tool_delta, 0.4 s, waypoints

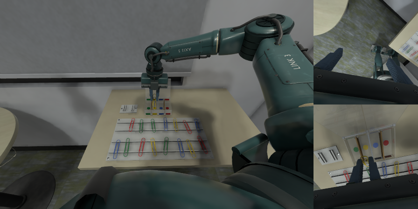R -12 359 417, -2 100 -3, 100 2 0, 15. L -502 70 102, 0 100 0, 93 0 38, 110. Base. Head -22 44. Camera 444, 0 69 72, 100 0 0

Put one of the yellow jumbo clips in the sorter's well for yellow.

R508502499500502500498 L500500500 B500500500 E501500
